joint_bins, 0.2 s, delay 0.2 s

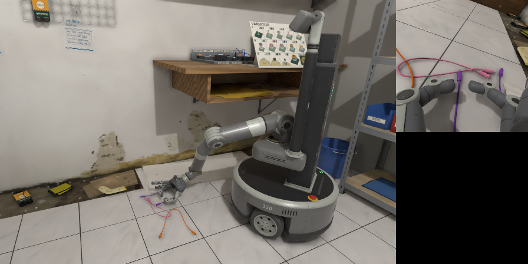R joints -45 97 -36 82 -2 -89 139, 648 347 39, 38 78 -49, 92 -33 19, 23, tips 0 -24 157, 30 124 157, 0 22 160, -30 124 157. Torso joints 193. Base. Camera -241 1400 985, 49 -80 -34, -85 -53 3

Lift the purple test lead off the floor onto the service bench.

128 133 127 119 128 133 128 39 128 128 128 128 128 128 128 128 128 128 128 128 128 128 128 128
